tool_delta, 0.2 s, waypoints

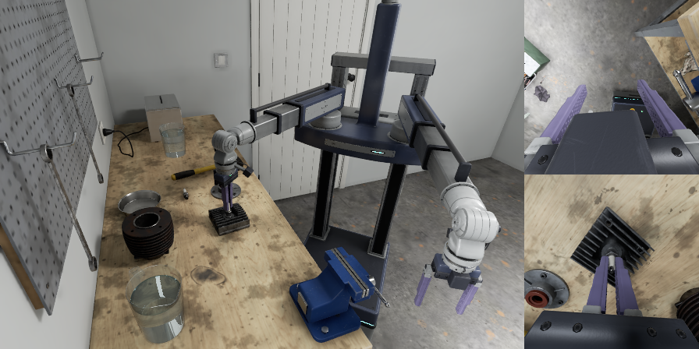R -112 634 881, 0 100 0, -50 0 -87, 9. L 423 634 489, -1 100 0, -97 -1 23, 80. Camera 1569, 0 50 87, 100 -1 0

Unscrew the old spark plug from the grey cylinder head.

R501499501500500441491 L501500500500500500500
